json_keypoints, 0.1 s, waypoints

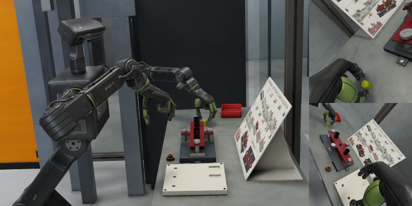R 360 -249 221, 0 0 -100, 86 51 0, 63, tips 15 8 124, 24 86 125, 6 86 126, -10 40 66, -21 39 59. L 522 282 43, -1 1 -100, -94 33 1, 32, tips 15 -24 125, 24 -70 126, 6 -70 125, -10 -40 66, -22 -39 60. Base. Camera 525 -1689 703, -12 95 -28, 99 10 -7
{"right": {"points": [359.8, -249.2, 341.3, 324.9, -270.0, 221.1, 395.9, -228.0, 221.5], "thumb": [14.9, 8.2, 124.2], "index": [23.8, 85.6, 125.3], "middle": [5.9, 85.8, 125.6], "ring": [-10.0, 40.3, 65.8], "little": [-21.3, 39.1, 59.4]}, "left": {"points": [522.9, 281.8, 163.1, 497.2, 291.0, 43.4, 546.0, 274.0, 42.8], "thumb": [15.1, -23.6, 124.6], "index": [23.6, -70.3, 125.8], "middle": [6.4, -70.2, 125.4], "ring": [-9.9, -40.3, 66.3], "little": [-21.6, -39.0, 59.8]}, "base": [0.0, 0.0, 0.000]}

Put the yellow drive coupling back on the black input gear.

{"right": {"points": [359.9, -249.0, 341.2, 325.0, -269.9, 221.0, 396.0, -227.7, 221.4], "thumb": [15.0, 8.3, 124.6], "index": [23.7, 85.8, 125.3], "middle": [5.9, 85.9, 125.5], "ring": [-10.0, 40.3, 65.7], "little": [-21.4, 39.5, 59.0]}, "left": {"points": [523.2, 283.2, 144.5, 497.2, 291.8, 24.9, 546.0, 274.7, 24.2], "thumb": [15.3, -23.3, 124.6], "index": [23.7, -69.8, 126.0], "middle": [6.4, -69.6, 124.7], "ring": [-9.9, -40.3, 66.4], "little": [-21.1, -38.9, 59.5]}, "base": [0.3, 0.2, -0.001]}
